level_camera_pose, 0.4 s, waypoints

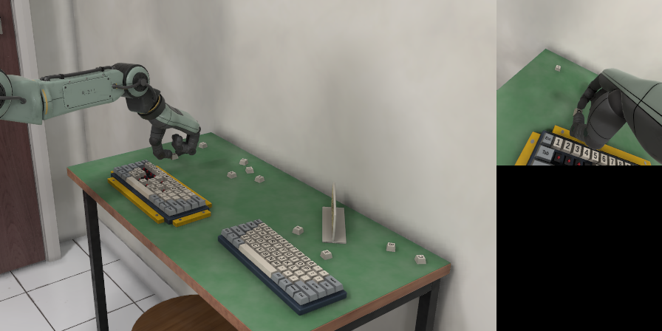R -170 614 1427, -9 99 15, 86 0 50, 2, tips 22 41 129, 25 70 131, 8 53 79, -14 51 71. Base. Camera 650, 0 41 91, 100 -1 0
R457654607491599515586500550002t500500500i500500500m500500500r500500500 B500500500

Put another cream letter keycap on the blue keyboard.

R453652601498599517600501508000t501503499i501497498r500499500
